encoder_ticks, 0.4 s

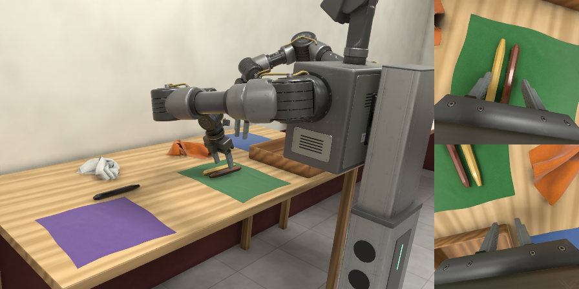R joints 109 14 -128 84 -59 22 -111, 593 -176 912, 0 0 -100, 100 1 0, 34. L joints 79 18 -90 96 -63 -4 75, 509 9 847, 1 -42 -91, -100 -2 0, 63. Torso joints 703. Base. Camera -481 1079 1346, 67 -69 -28, -70 -71 7
3290,2205,593,3005,1379,2294,789,34,2950,2258,1026,3136,1328,1999,2897,63,703,0,0,2048

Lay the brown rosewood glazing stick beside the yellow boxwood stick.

3290,2205,593,3005,1379,2294,789,34,2953,2255,1027,3118,1327,2009,2885,69,703,0,0,2048
